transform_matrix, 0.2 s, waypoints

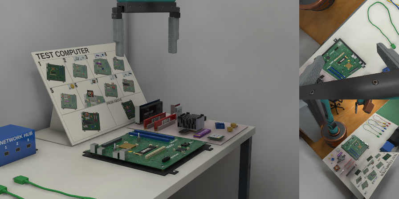R 491 335 305, 0 0 -100, 0 100 0, 110. Camera -272 720 388, 87 -45 -22, -46 -89 -1
matrix: -1.000 0.000 -0.001 0.491 0.000 1.000 0.000 0.335 0.001 0.000 -1.000 0.305; gripper: 0.110

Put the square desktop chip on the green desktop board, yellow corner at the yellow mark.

stay
